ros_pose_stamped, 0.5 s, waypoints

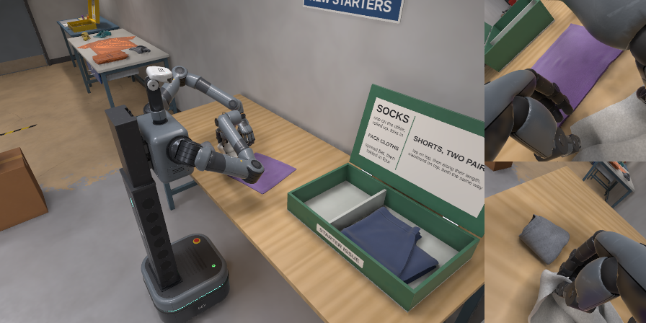R 400 105 97, -1 0 -100, -6 100 0, 0, tips 17 44 121, 25 58 125, 6 58 125, -13 51 121. L 523 74 70, 0 1 -100, 2 100 1, 29, tips 17 -24 124, 26 -69 125, 6 -69 124, -15 -69 121. Base. Camera -310 -1376 1076, 40 72 -56, 85 -52 -6
right_pose: {position: {x: 0.3998, y: 0.1052, z: 0.0966}, orientation: {x: 0.031, y: -1.000, z: 0.000, w: 0.004}}
right_gripper: {position: 0.0000}
right_thumb: {thumb_x: 0.0168, thumb_y: 0.0440, thumb_z: 0.1211}
right_index: {index_x: 0.0245, index_y: 0.0585, index_z: 0.1248}
right_middle: {middle_x: 0.0056, middle_y: 0.0581, middle_z: 0.1247}
right_ring: {ring_x: -0.0129, ring_y: 0.0513, ring_z: 0.1211}
left_pose: {position: {x: 0.5229, y: 0.0741, z: 0.0698}, orientation: {x: 0.008, y: 1.000, z: 0.003, w: 0.001}}
left_gripper: {position: 0.0288}
left_thumb: {thumb_x: 0.0170, thumb_y: -0.0240, thumb_z: 0.1237}
left_index: {index_x: 0.0256, index_y: -0.0694, index_z: 0.1247}
left_middle: {middle_x: 0.0056, middle_y: -0.0691, middle_z: 0.1244}
left_ring: {ring_x: -0.0146, ring_y: -0.0692, ring_z: 0.1210}
base: {forward: 0.0000, left: 0.0000, turn_left: 0.000}

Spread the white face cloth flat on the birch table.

right_pose: {position: {x: 0.3997, y: 0.1051, z: 0.0965}, orientation: {x: 0.031, y: -1.000, z: 0.000, w: 0.004}}
right_thumb: {thumb_x: 0.0229, thumb_y: 0.0760, thumb_z: 0.1021}
right_index: {index_x: 0.0225, index_y: 0.0343, index_z: 0.1135}
right_middle: {middle_x: 0.0056, middle_y: 0.0449, middle_z: 0.1182}
right_ring: {ring_x: -0.0131, ring_y: 0.0517, ring_z: 0.1211}
left_pose: {position: {x: 0.5232, y: 0.0703, z: 0.0625}, orientation: {x: 0.012, y: 1.000, z: 0.002, w: 0.002}}
left_gripper: {position: 0.0285}
left_thumb: {thumb_x: 0.0169, thumb_y: -0.0244, thumb_z: 0.1236}
left_index: {index_x: 0.0257, index_y: -0.0693, index_z: 0.1247}
left_middle: {middle_x: 0.0056, middle_y: -0.0690, middle_z: 0.1244}
left_ring: {ring_x: -0.0147, ring_y: -0.0691, ring_z: 0.1210}
